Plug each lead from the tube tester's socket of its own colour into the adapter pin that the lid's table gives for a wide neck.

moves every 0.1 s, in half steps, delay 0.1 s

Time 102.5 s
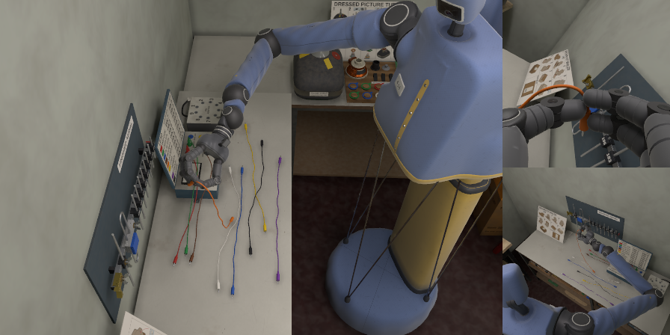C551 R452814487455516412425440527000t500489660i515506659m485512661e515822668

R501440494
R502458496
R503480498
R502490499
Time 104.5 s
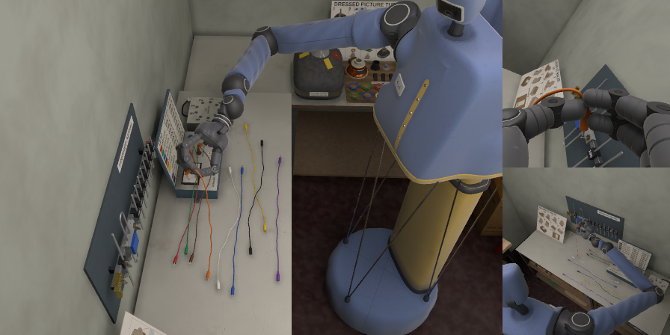C551 R451800487454513412424442531000t500489660i515506659m485512661e512818667

R499456498
R497464500502504499500
R496480501503506498500
R491490501503508498500
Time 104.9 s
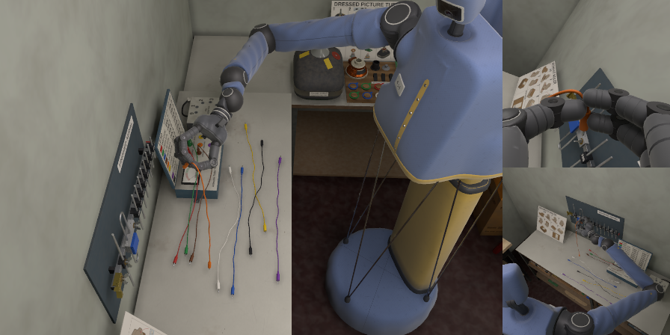C551 R450792487453515413424443532000t500489660i515506659m485512661e510814665

R490494500503508498500e492484499
R490498500505506497500e492484499
R490496500505506497500e493488497
R491496501505508497500e494492495
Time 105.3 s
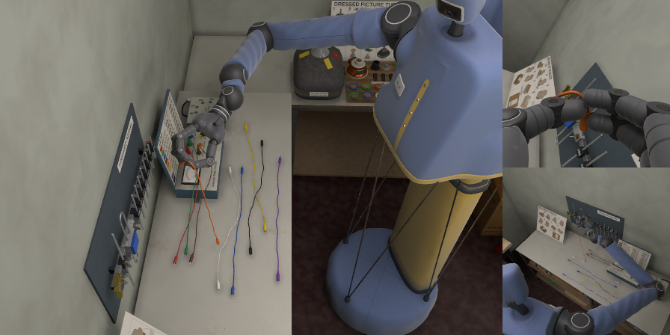C551 R448791487449518416425444534000t500489660i515506659m485512661e507811664

R491498501503508498500e496494498
R492508513501508494500
R491522529500508490500
R491538550496508488500
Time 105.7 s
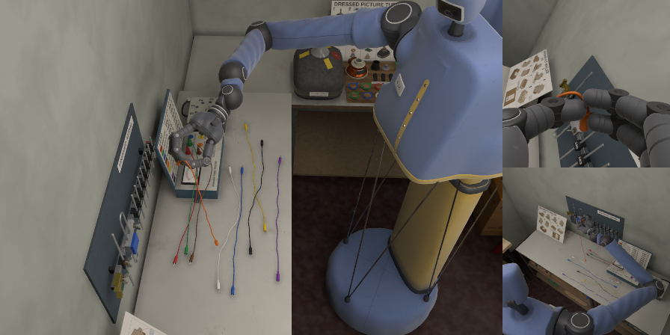C551 R445792489445521419425445537000t500489660i515505659m485512661e507809663

R491550570492508486500e544520565
R494562585490508483500e557522584
R496568591487506482500e567524587
R500574593484506482500e575524589
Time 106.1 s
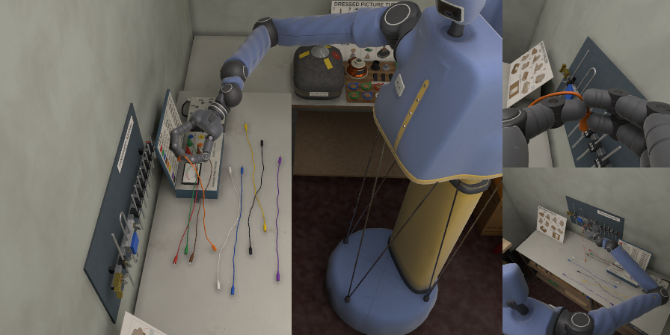C551 R443803503442524422422455544000t500489660i515505659m485512661e515813676

R502574592483506483500
R503572594484506484500
R503572594482508486500
R504572595482508488500e582508574
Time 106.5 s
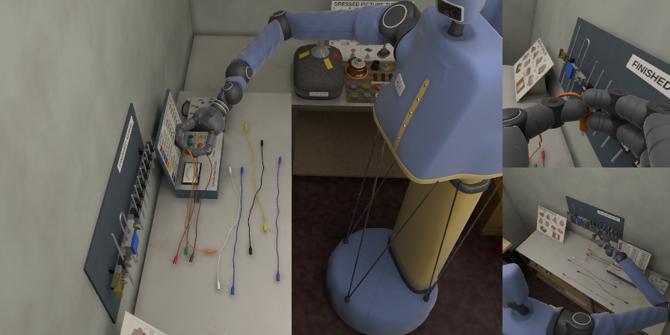C551 R442819524442522422419472552000t500489660i515505659m485512661e531817693

R502572596483508490500e579500569
R502570596484510492500e575496564
R502572596485510493500
R502572596488510496500
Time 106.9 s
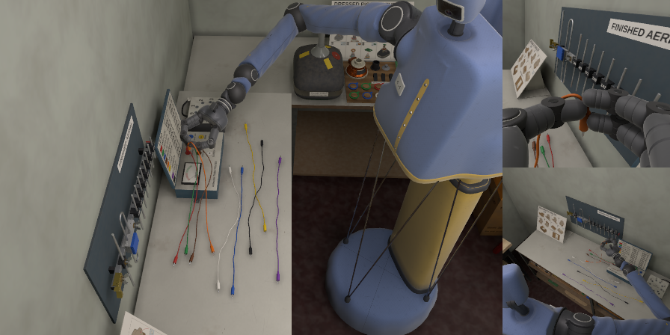C551 R442835545439518423421485560000t500489660i515505659m485512661e547818708

R502572596489510498500
R502572596490510500500
R502572596491510501500e550488536
R502570596492510503500
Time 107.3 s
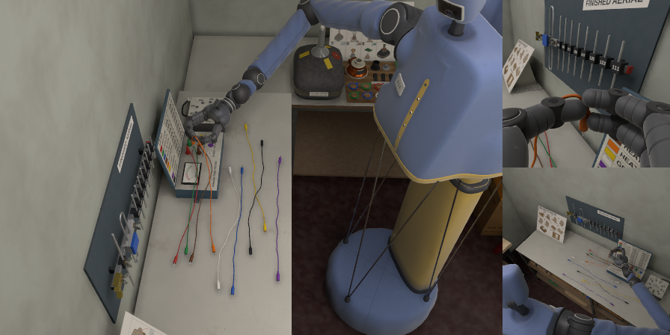C551 R442850566434513426425493566000t500489660i515505659m485512661e561817718

R501572598495508503500
R501572595498506504500
R501572595499506506500
R500576593499506506500
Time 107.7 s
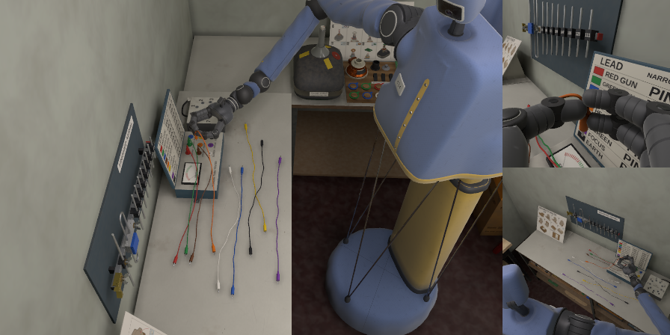C551 R442866588430509429429494570000t500489660i515505659m485512661e570814724

R499580589499504506500e520512503
R498580577502504506500e511520495
R496578564
R498572543501502502500
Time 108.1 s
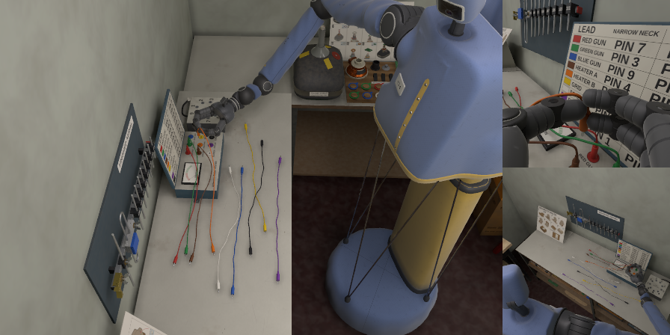C551 R441883607428506431431491572000t500489660i515505659m485512661e575816725

R499562526
R498544511
R500528503
R502512499
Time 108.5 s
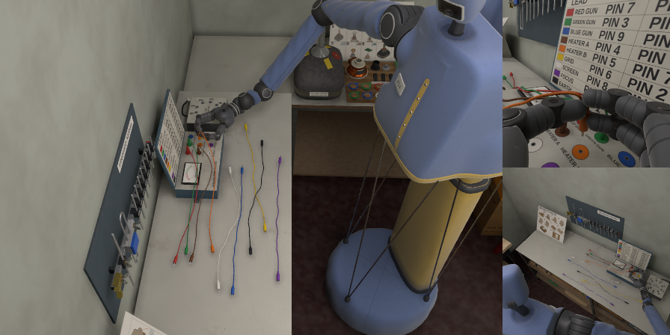C551 R441897614427505432431490572000t500489660i515505659m485512661e576823722

R503502498
hold
hold
hold
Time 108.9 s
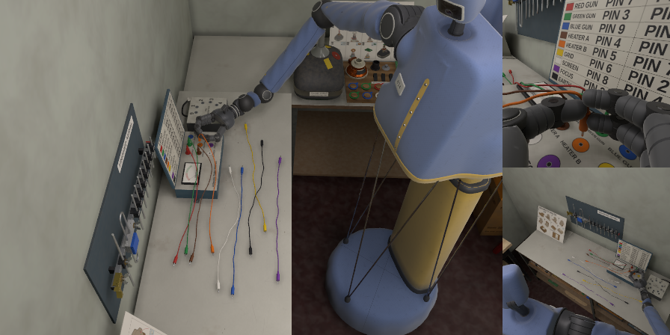C551 R441899614427505432432490572000t500489660i515505659m485512661e576824721

hold
R500494500
hold
hold
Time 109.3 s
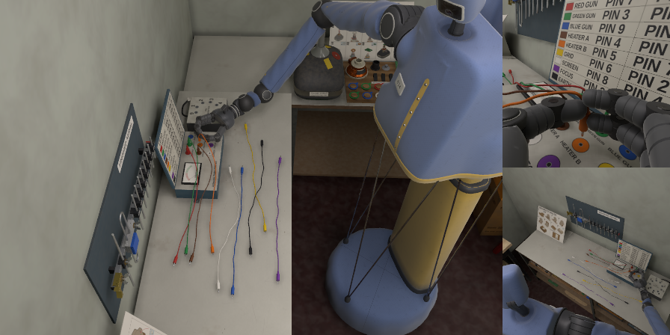C551 R440899614427506432432490572000t500489660i515505659m485512661e576824721

hold
hold
hold
hold
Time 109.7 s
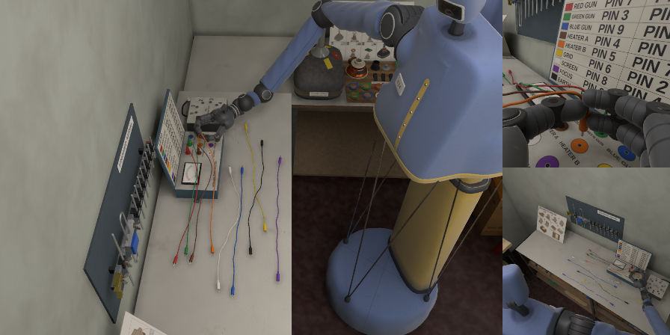C551 R440899614427506432432490572000t500489660i515505659m485512661e576824721

R504502499500500497500
R504506499
R504506502501500494500
R504506502503500493500
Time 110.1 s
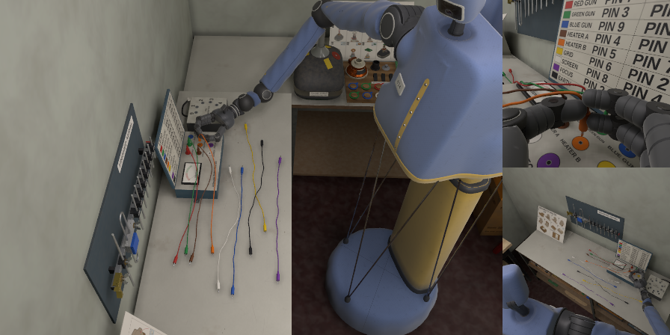C551 R440900614427507432432491572000t500489660i515505659m485512661e576824721

R503506500501502494500
R501506494
R497506492
R497504495
